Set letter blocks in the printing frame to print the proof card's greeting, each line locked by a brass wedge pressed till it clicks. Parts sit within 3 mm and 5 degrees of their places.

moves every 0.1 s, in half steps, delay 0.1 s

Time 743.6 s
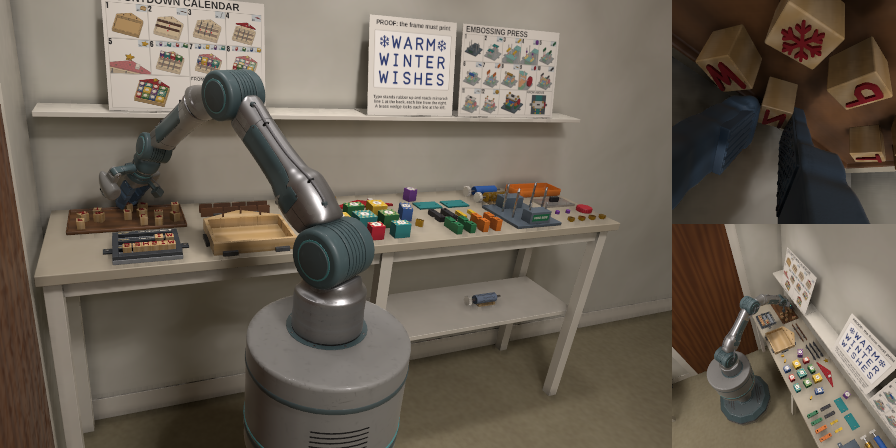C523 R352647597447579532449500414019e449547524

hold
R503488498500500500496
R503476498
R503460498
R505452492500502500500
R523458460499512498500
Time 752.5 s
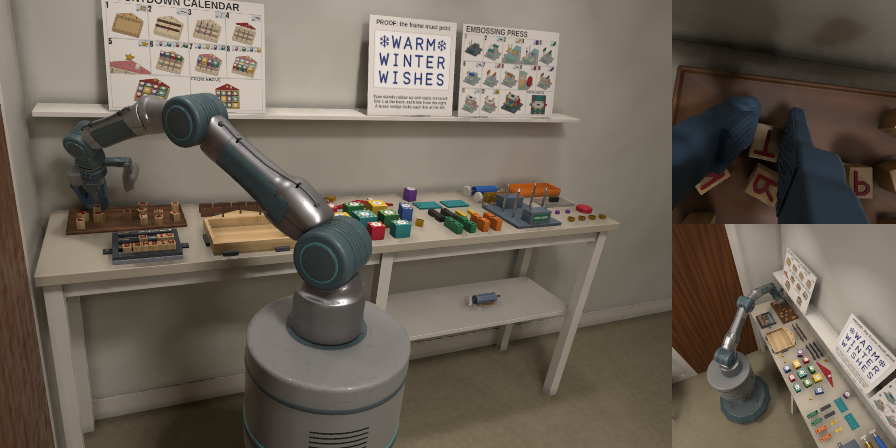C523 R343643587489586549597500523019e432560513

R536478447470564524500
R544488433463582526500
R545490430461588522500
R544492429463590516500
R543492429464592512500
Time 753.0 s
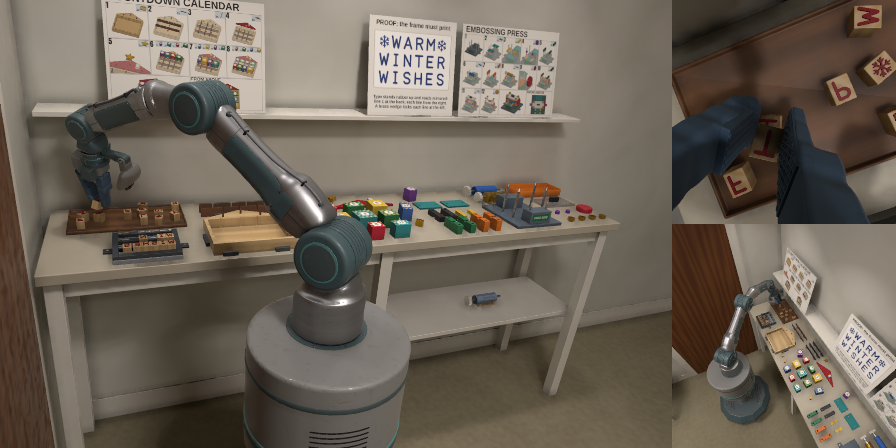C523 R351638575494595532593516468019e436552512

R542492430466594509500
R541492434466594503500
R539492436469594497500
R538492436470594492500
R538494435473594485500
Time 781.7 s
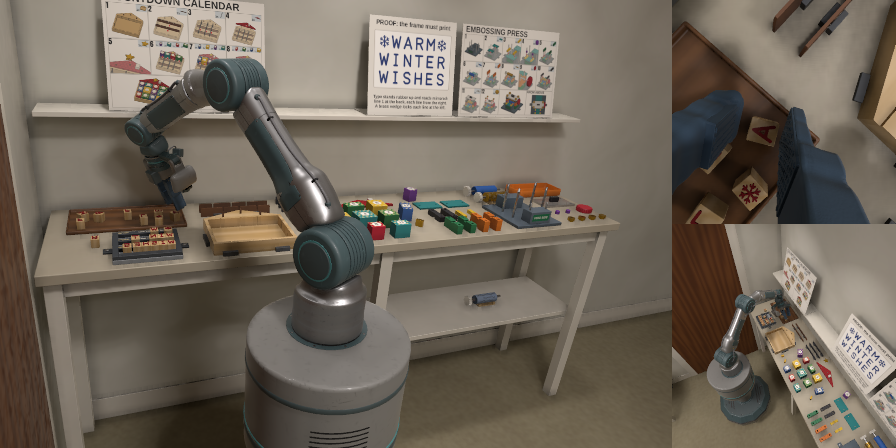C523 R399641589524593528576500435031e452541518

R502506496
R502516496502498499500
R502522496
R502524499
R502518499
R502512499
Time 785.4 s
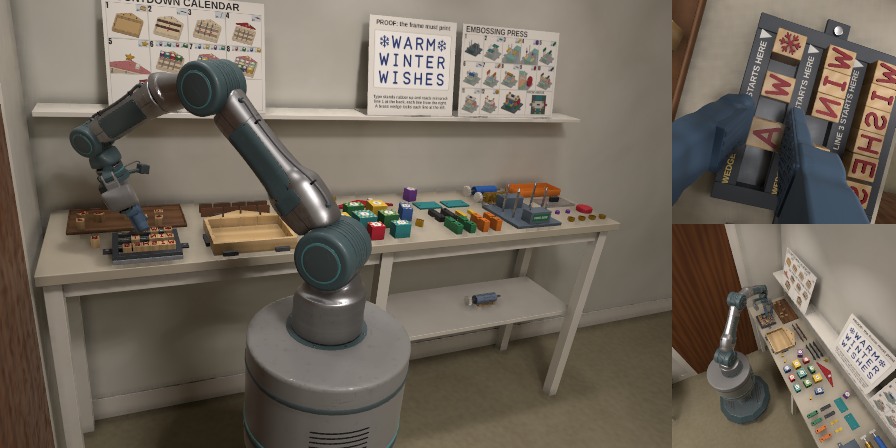C523 R387642547535593514538499408023e443541503

R503512499
R506508500
R508506501
R512502503
R516498504
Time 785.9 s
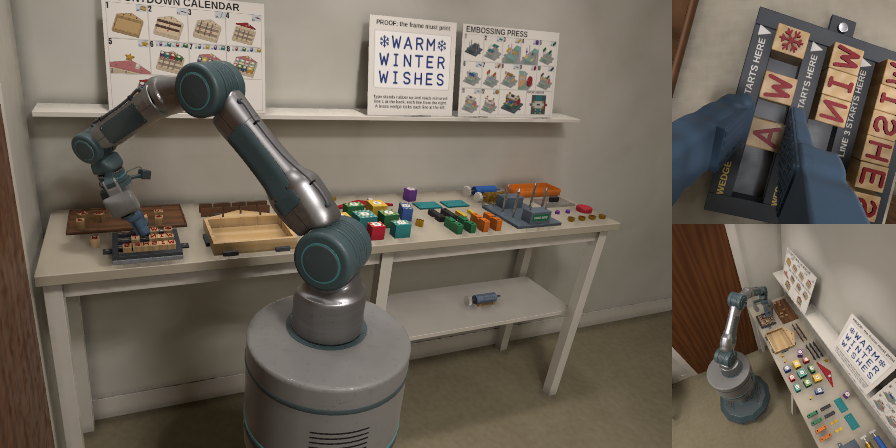C523 R388645547535593514538499408023e442542504

R517496505
R516498504
R510498502
hold
hold
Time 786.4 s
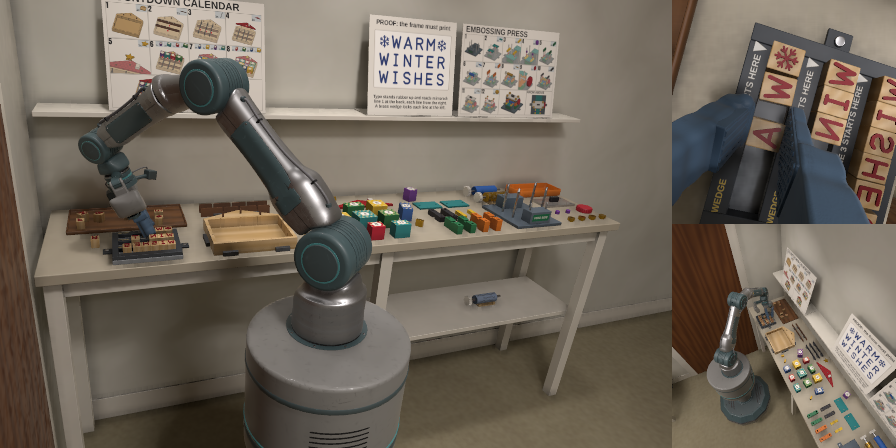C523 R391646549535593514538499408023e444541504

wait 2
R503498499500500500510
R503498497500500500504
R503494497
R502490496
R501476498499500502500
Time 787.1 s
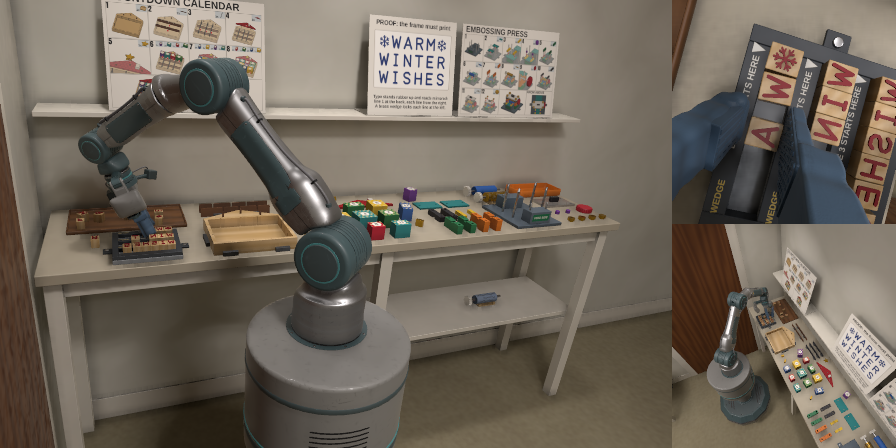C523 R391645548535593514538499408027e444540504

R503458499
R495454496506520507504
R479470489518556514500
R462486487525582519500
R458492486526592521500
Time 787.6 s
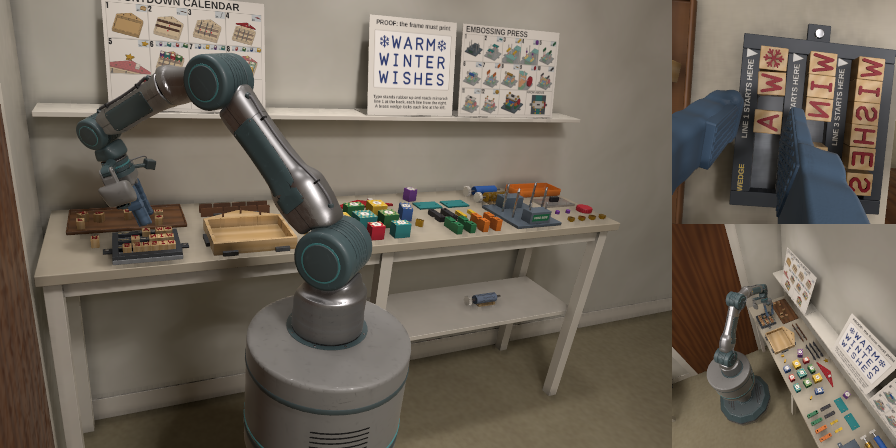C523 R388638547532594512513509401031e446538503

R460494488524594522500
R462494490522594523500
R463496492521594522500
R462496494519594521500
R464500494517596520500
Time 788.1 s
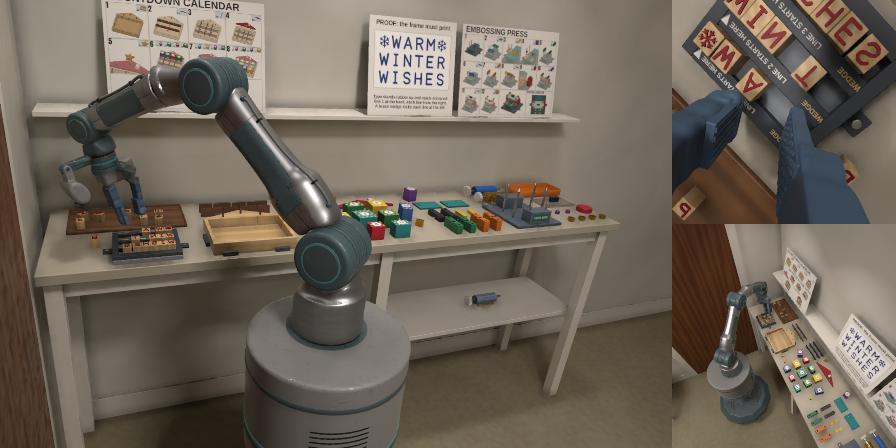C523 R377637545522597509433522429031e444540503

R466500497514596520500
R468504495512596519500
R469504497511596517500
R470506497509598516500
R472508496508598516500
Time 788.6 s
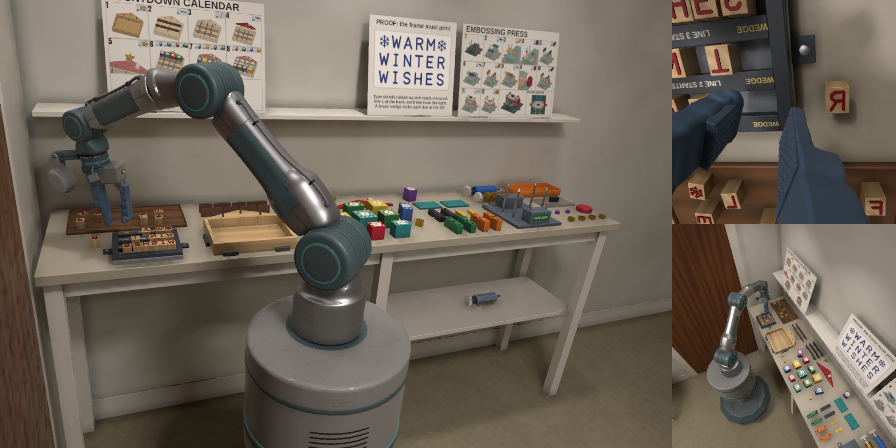C523 R367638544513599505401512508031e442543504

R475510494505598515500
R476512494504598516500
R479512496503590512500
R485512495501576510500
R488510495499558507500
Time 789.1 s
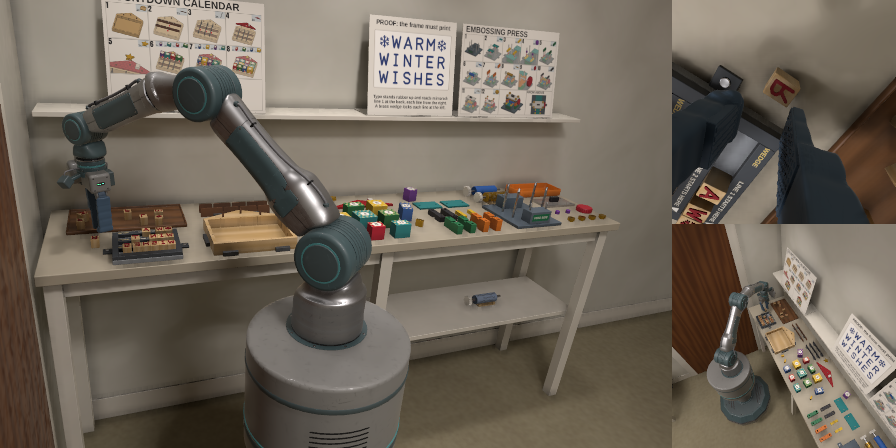C523 R361642543503600502441500580031e440544505

R493506496498538506500
R497502496500520504500
hold
hold
hold
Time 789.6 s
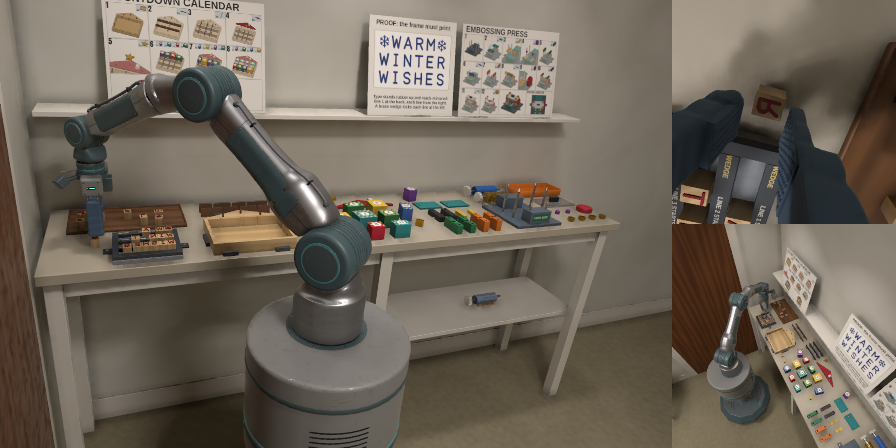C523 R359644543500600501462499593031e440545505

R501504498500498500500
R501514498
R501522498500498500500
R503524497
R503520497
R503512499
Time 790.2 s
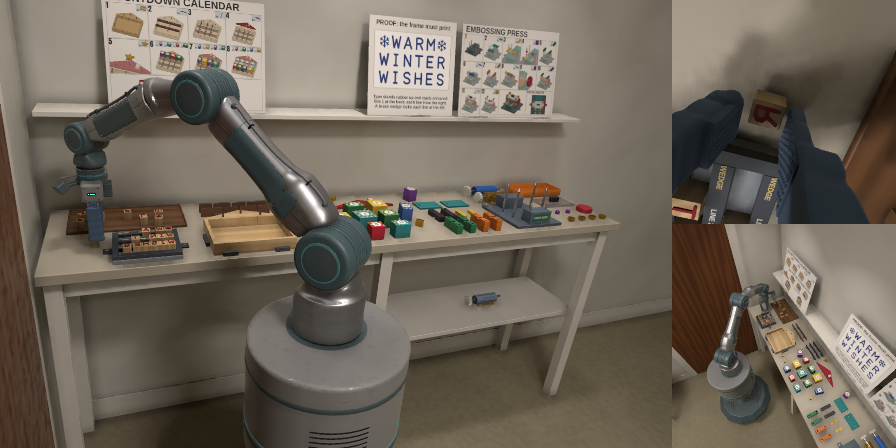C523 R359648542500600501461499592031e439546506

R502504501
R503500499500500500488
hold
R501496498
hold
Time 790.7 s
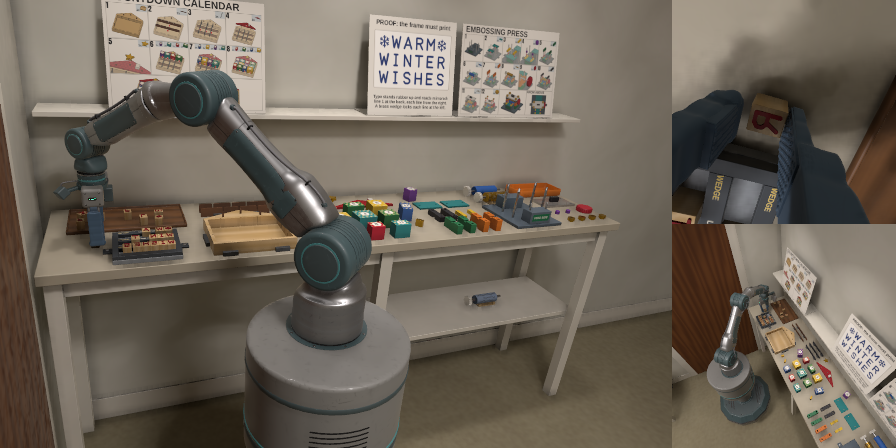C523 R359650542500600501461500592029e438547506

hold
hold
R503496499499500502496
R503488499
R503478499
R501460498
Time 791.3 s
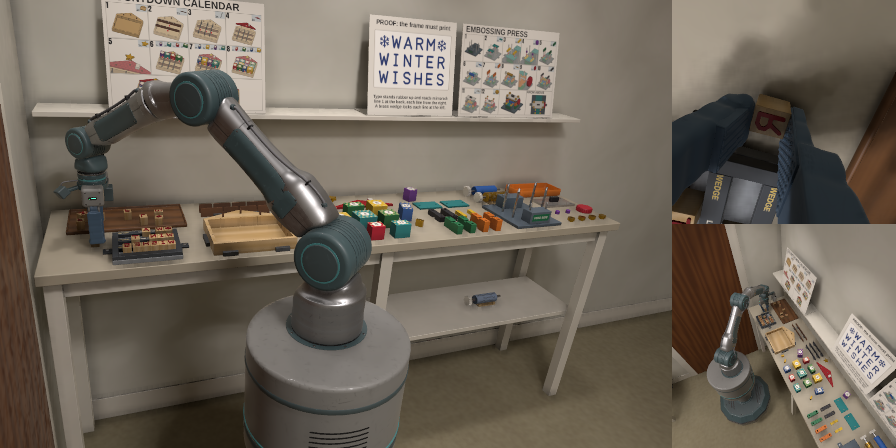C523 R359650543500600500461500592023e439547506

R503450499501494498500
R509450499501460498500
R513460499500424500500
R516466500500406500500
R518472499500404500500
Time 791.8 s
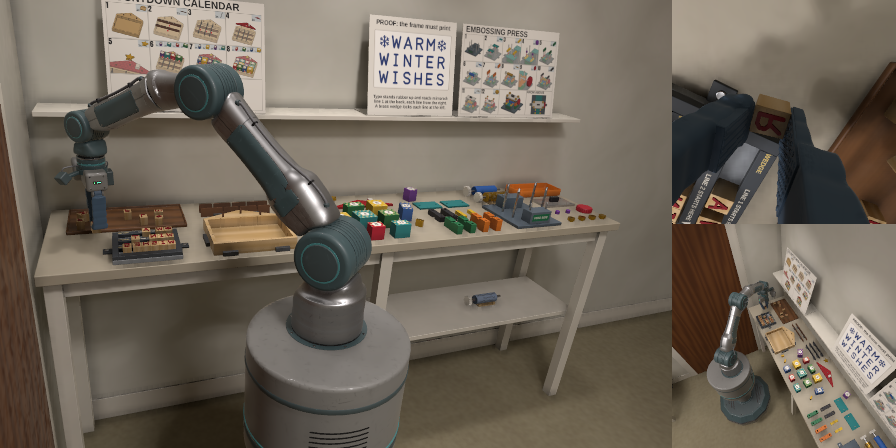C523 R360639543500600501437499578023e442543505

R520476498500402500500
R522480498500402500500
R523482498500402500500
R524486497500402498500
R526490497500402498500
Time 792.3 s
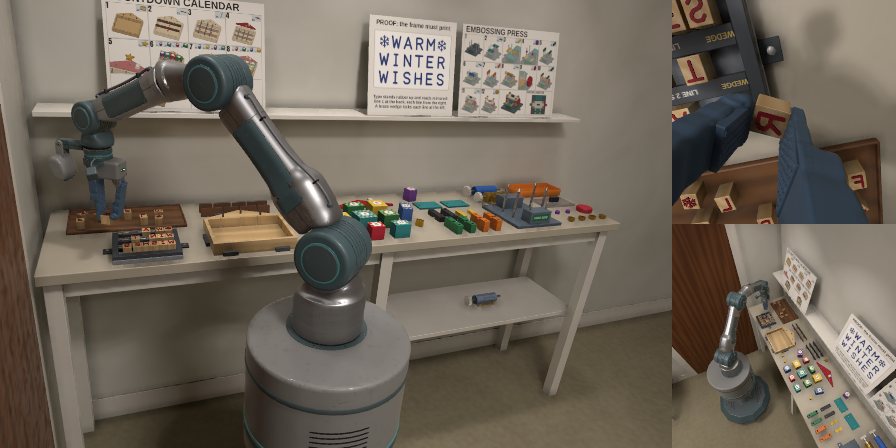C523 R365634543499600501400499501023e446538504

R529494498500402500500
R530496500498402499500
R531500502498402499500
R533506501500402500500
R533508501500402500500
